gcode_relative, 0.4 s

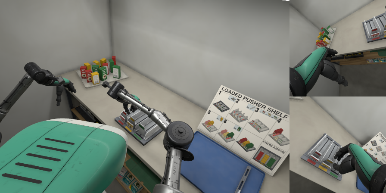R 583 63 154, 0 0 -100, 91 -41 0, 15, tips 15 32 124, 23 61 125, 7 62 125, -10 40 66, -21 39 59. L 482 377 228, 0 0 -100, -100 0 0, 96, tips 15 12 123, 21 -106 124, 4 -106 125, -13 -107 122, -28 -104 102. Base. Camera -56 -194 772, 77 22 -60, 32 -95 6

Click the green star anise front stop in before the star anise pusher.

T1 G91 G1 X0.3 Y0.1 Z11.2 A0.0 B0.0 C0.0 S14.8
T1 M100 (little) 0.0 -0.2 1.2
